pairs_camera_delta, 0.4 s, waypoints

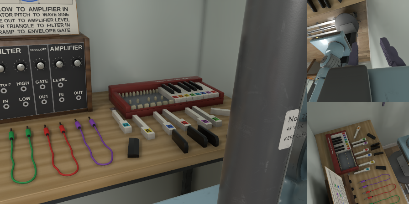R 351 -180 720, -4 93 37, 91 -13 41, 48. Camera 415, 4 -93 -37

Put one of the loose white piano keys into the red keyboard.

position x=-116 y=+72 z=+71 rotation rx=+0.0 ry=-1.1 rz=+0.0 grip=-17
